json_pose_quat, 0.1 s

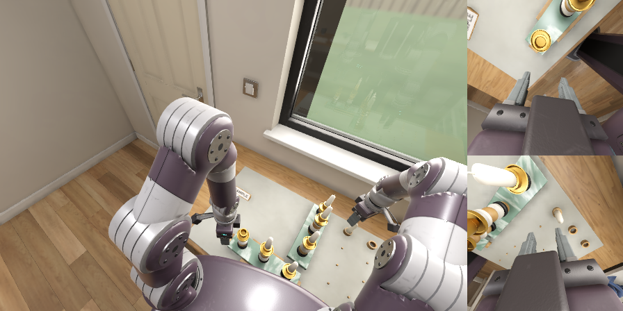R 474 -330 175, -1 1 -100, 64 -77 -1, 41. L 251 131 219, 0 1 -100, -96 -26 0, 60. Base. Camera 18 24 897, 64 22 -74, 32 -95 0
{"right": {"position": [0.474, -0.330, 0.175], "rotation": [0.006, -0.941, -0.339, 0.004], "gripper": 0.041}, "left": {"position": [0.251, 0.131, 0.219], "rotation": [0.002, -0.795, 0.606, 0.004], "gripper": 0.060}, "base": [0.000, 0.000, 0.000]}

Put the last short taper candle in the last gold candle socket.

{"right": {"position": [0.493, -0.357, 0.145], "rotation": [0.000, -0.941, -0.338, 0.001]}, "left": {"rotation": [0.002, -0.795, 0.606, 0.005]}}
